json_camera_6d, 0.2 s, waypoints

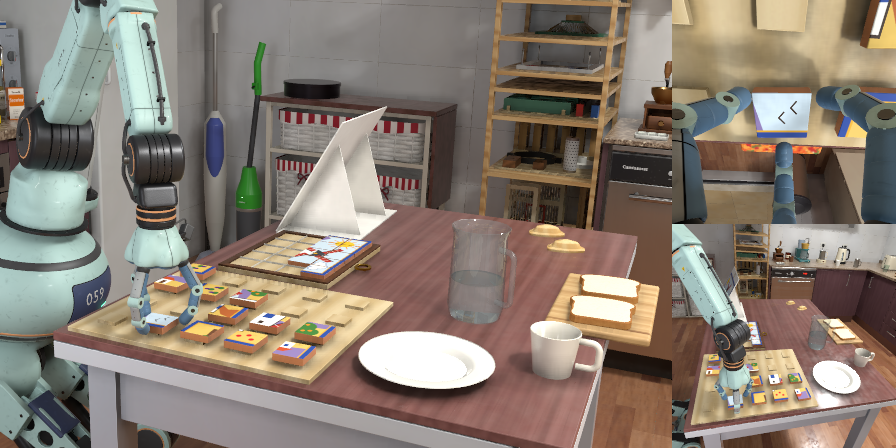R -278 145 1327, -4 96 27, 64 23 -73, 63, tips 0 -40 146, 34 20 147, -34 20 146. Base. Camera 527, 4 -96 -26
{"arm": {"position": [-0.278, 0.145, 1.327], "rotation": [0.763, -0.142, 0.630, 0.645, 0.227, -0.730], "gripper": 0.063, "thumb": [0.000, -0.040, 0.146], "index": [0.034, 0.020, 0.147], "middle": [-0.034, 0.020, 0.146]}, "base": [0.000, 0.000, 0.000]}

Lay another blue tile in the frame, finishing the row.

{"arm": {"position": [-0.277, 0.147, 1.328], "rotation": [0.764, -0.142, 0.629, 0.644, 0.226, -0.731], "gripper": 0.054, "thumb": [0.000, -0.034, 0.146], "index": [0.030, 0.018, 0.147], "middle": [-0.031, 0.018, 0.146]}, "base": [0.000, 0.000, 0.000]}
